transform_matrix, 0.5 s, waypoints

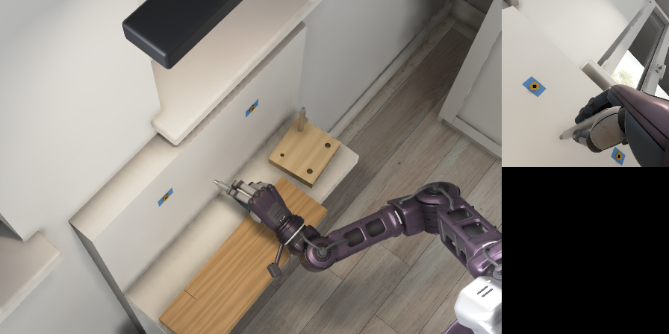R 579 -56 222, 91 1 -41, 41 0 91, 6, tips 13 30 104, 20 48 105, 5 48 105, -8 36 47, -18 35 42. Base. Camera 189 351 1569, 27 -32 -91, -76 -65 0
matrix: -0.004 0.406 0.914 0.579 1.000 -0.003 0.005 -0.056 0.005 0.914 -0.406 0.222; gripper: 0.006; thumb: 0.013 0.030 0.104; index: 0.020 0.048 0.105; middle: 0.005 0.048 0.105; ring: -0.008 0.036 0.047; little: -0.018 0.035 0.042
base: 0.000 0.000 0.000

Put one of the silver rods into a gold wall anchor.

matrix: -0.002 0.049 0.999 0.589 1.000 0.000 0.002 0.031 0.000 0.999 -0.049 0.239; gripper: 0.000; thumb: 0.013 0.042 0.099; index: 0.018 0.042 0.102; middle: 0.005 0.043 0.103; ring: -0.009 0.036 0.047; little: -0.017 0.034 0.043
